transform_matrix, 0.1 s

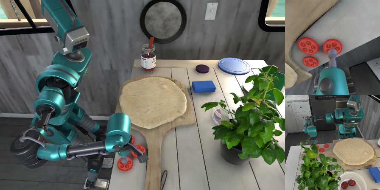R 370 -440 27, 0 0 -100, -38 -93 0, 0. Camera 482 -824 663, -7 76 -64, 100 7 -3
matrix: 0.927 -0.375 0.002 0.370 -0.375 -0.927 0.002 -0.440 0.001 -0.003 -1.000 0.027; gripper: 0.000

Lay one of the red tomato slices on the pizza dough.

matrix: 0.927 -0.375 0.005 0.371 -0.375 -0.927 0.003 -0.440 0.003 -0.005 -1.000 0.011
